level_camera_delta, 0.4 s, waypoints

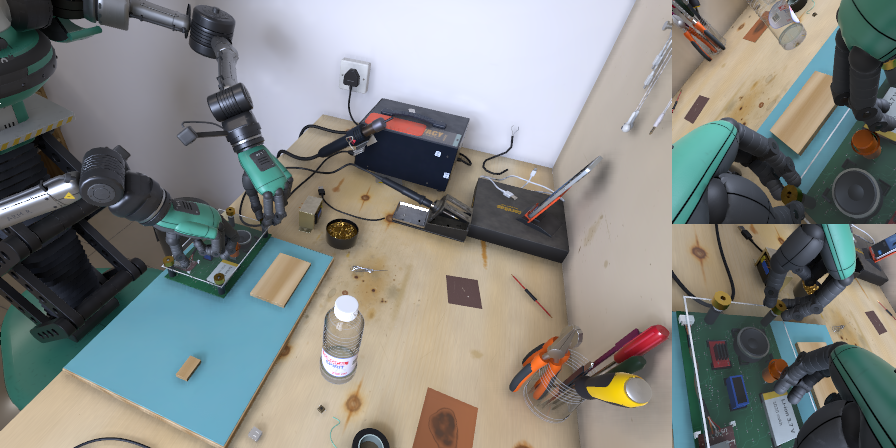R -194 497 492, 1 100 -1, 89 0 46, 50, tips 15 14 124, 24 80 126, 6 79 125, -10 40 66, -21 39 59. L -105 493 597, -1 100 0, -72 0 70, 8, tips 16 -36 124, 24 -60 125, 5 -58 125, -10 -40 61, -21 -39 56. Base. Camera 558, 5 64 77, 100 -7 0

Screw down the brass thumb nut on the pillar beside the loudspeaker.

R499508499500500501498t501501500i500499500m501500500r500500500l500500500 L503500499499583499492t500483494i498509497m500507497r500499496l500499497 B500500500
